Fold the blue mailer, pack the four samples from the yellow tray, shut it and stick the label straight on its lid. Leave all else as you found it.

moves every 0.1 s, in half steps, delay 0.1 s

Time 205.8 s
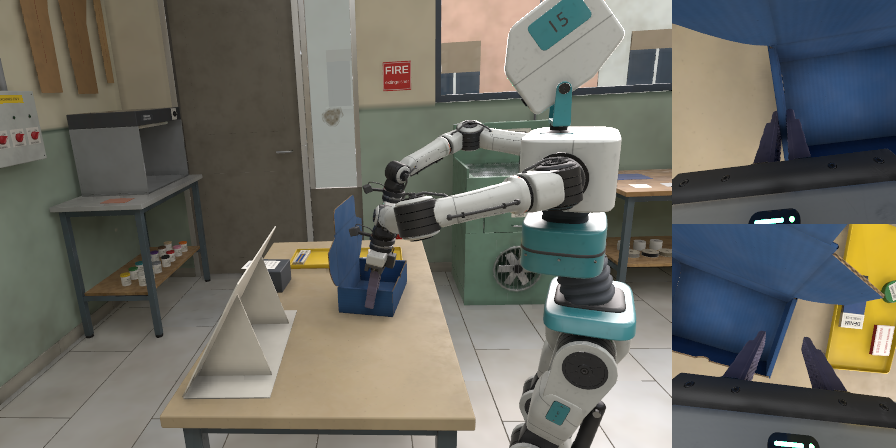C516 R529632626480598509512493599060e607545651 L516652566480598504525501597010e539568491

R449500538500490500500 L490502533500482502520
R469500520502490502500 L494502517500490502500
R489500509
hold
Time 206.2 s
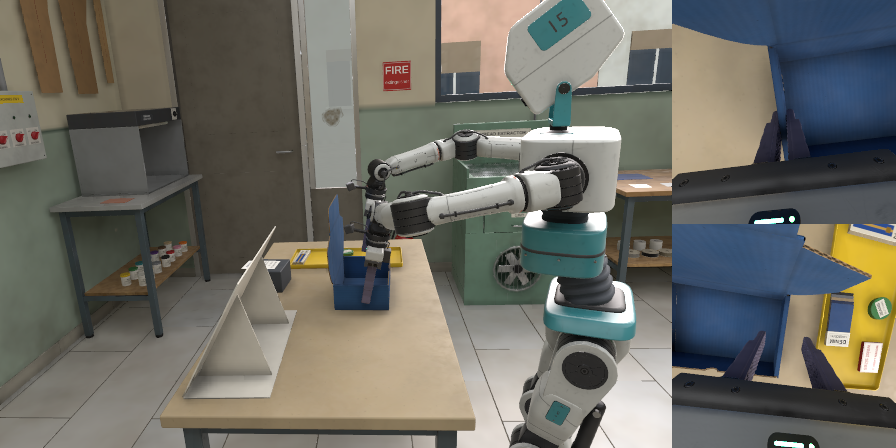C516 R518632635481598507511495599060e603551645 L514652573480598501511501599012e539569500

hold
hold
L498496500
L498478500
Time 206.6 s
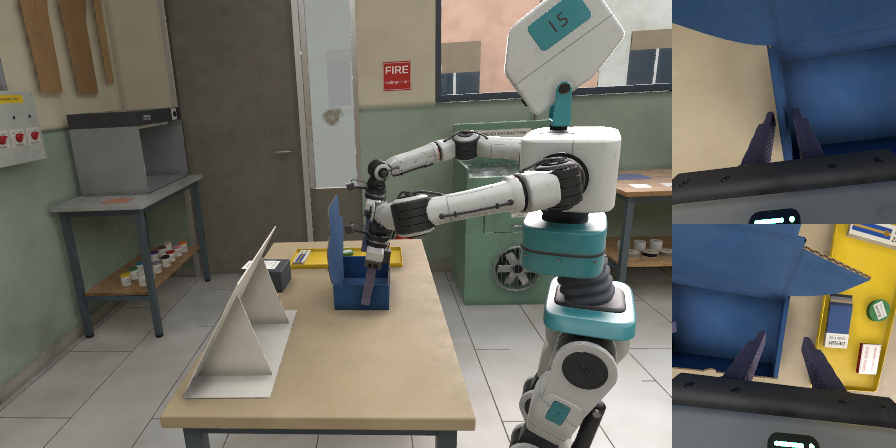C516 R518632635480598507511495599060e603551645 L514652573479598501511501599029e539569500

L500456500
L498436502
L496426503498500500500
L489434509494500499500
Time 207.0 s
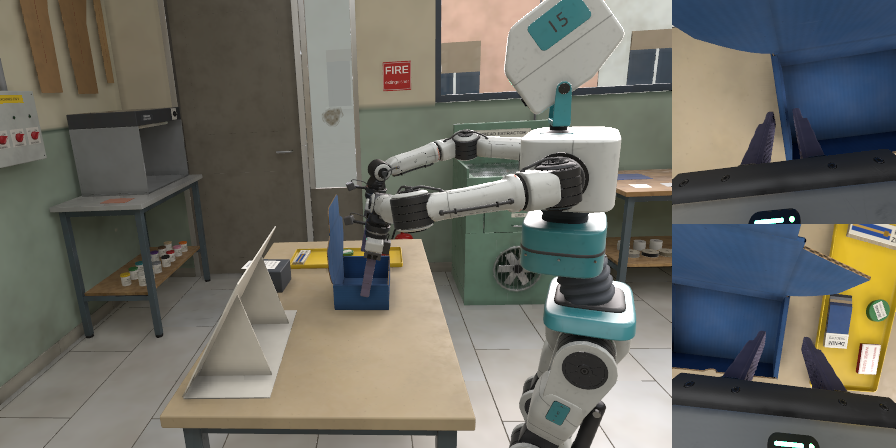C516 R518631635480598507511495599060e603551645 L514644573479598501511501599029e538566499

L484452512492500499500
L487476508
hold
hold
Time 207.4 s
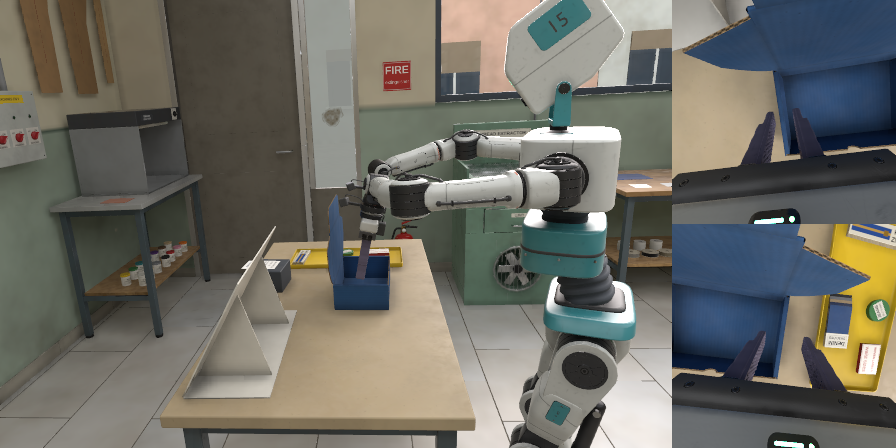C516 R518632635480598507511495599060e603551645 L511633575480598497511505599029e538560503

L500500500500500502500
R500500500
hold
R504500500500500500507 L503500494500500500530
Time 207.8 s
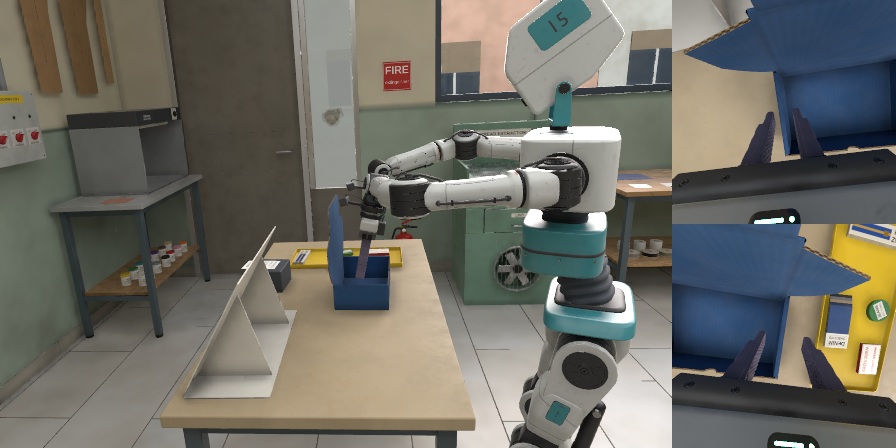C516 R518632635480598507511495599060e603551645 L511633575479598497511505599029e538560503

R530502500500504500500 L518498472500510498500
R562502502498510500500 L537492446500520496500
R594502503498514500500e556458569 L556486420500530496500
R616506504498518500500e566454571 L568484404500536496500
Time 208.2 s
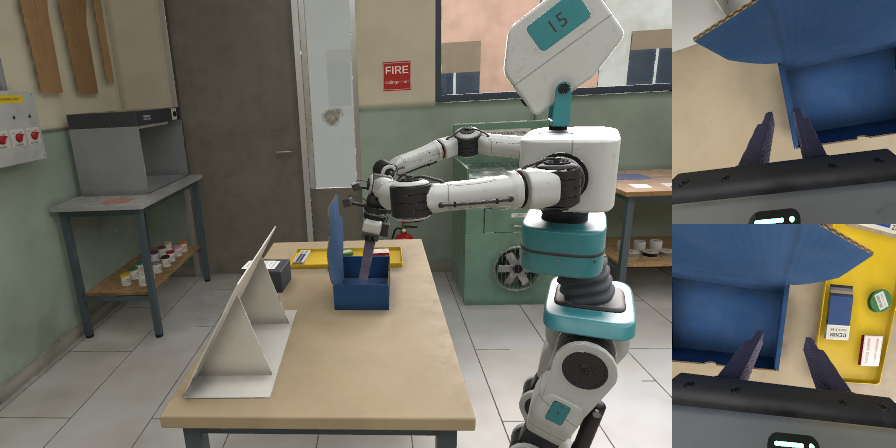C516 R524632635480598508514495599067e608548652 L515632569480598499518505598044e538560495

R627508501496518498500 L573484394501540494500
R627508501496518498500 L576484392501540494500
R627506503496520498500 L575484394503540494500
R627506501496520498500 L573484396502538496500
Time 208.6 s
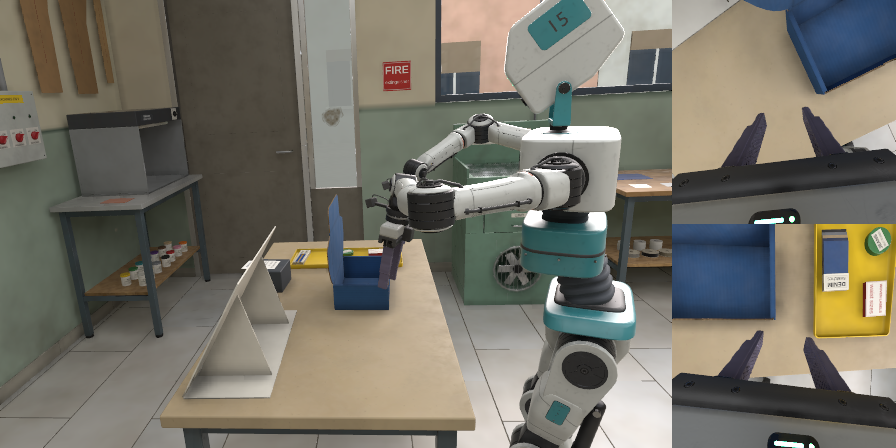C516 R550633636481598509527497596067e623540666 L530629547483598506546503589059e545558468

R627508501497518496500e574486541 L563488411500534496500
R625508503497518496500e574490535 L549490431500526498500
R624508505498520498500 L527494463500514498500
R623508503498518498500e588524539
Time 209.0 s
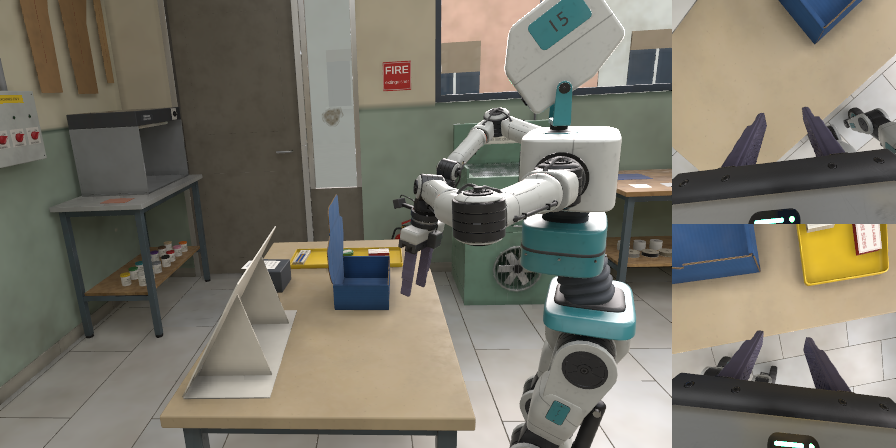C516 R574634636482598509539499592067e640537676 L543626530486598511565500576059e561557445

R604506503499516496500e580532534
R580506504499512496500e562522520
R544504501 L500502498
R514500502500502498500
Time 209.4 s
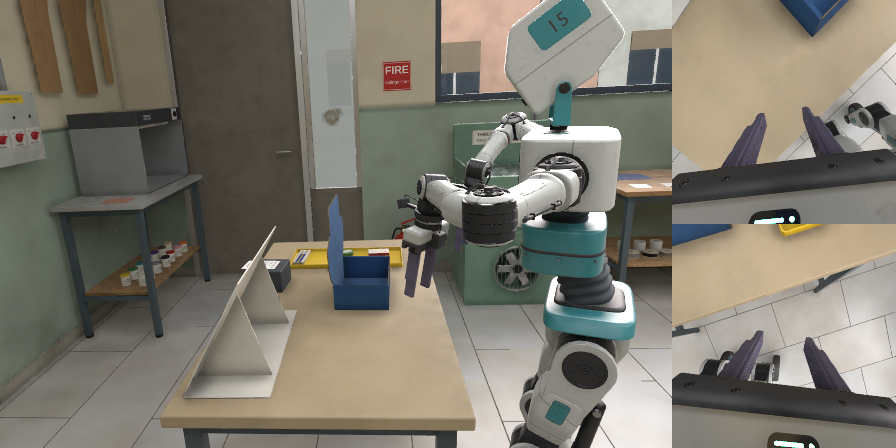C516 R599636636484598509551500586067e657542683 L545625527487598512568500574059e562557444

hold
hold
hold
hold
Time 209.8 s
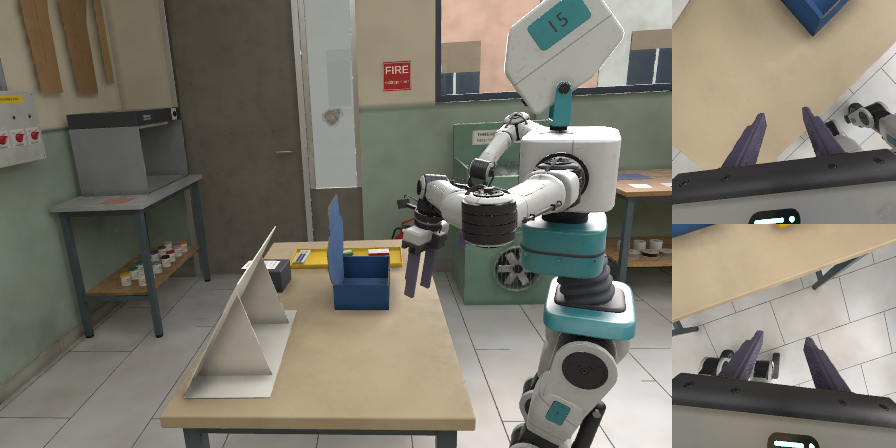C516 R602636637485598509552500585067e659542683 L545625526487598512567500574059e562557444

hold
L500498500
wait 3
B500500498
B501500493
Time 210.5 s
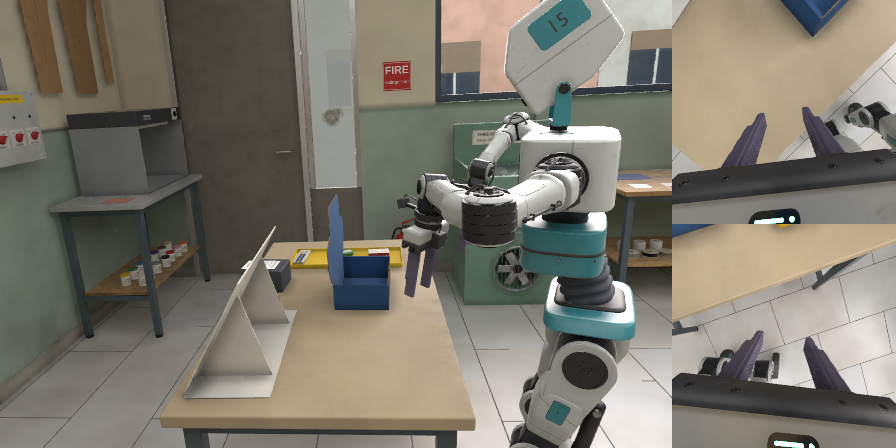C516 R602636637485599509552500585067e659542683 L545625526487598512567500574059e562557444

B503500486
B505500478
B506500470
B507500463
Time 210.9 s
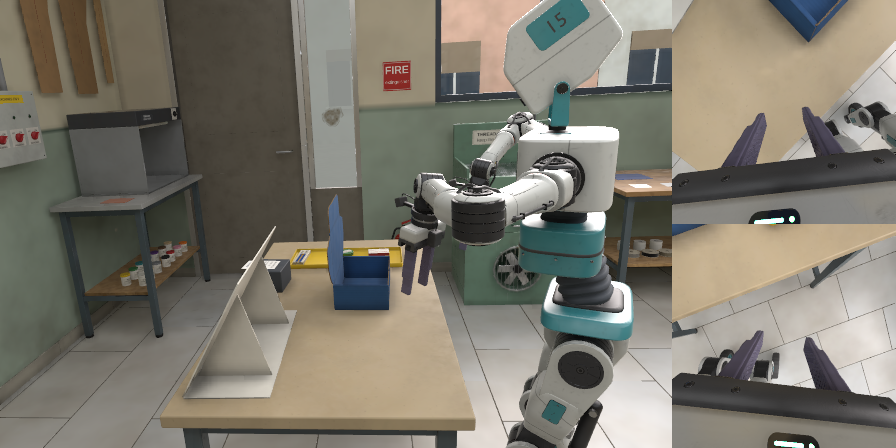C516 R604636638486598510554500584067e663542683 L544625530488598512570500572059e557557448

B508500457
L500500502 B509499450
L500500502500502500500 B510499444
R502500500 B511499439
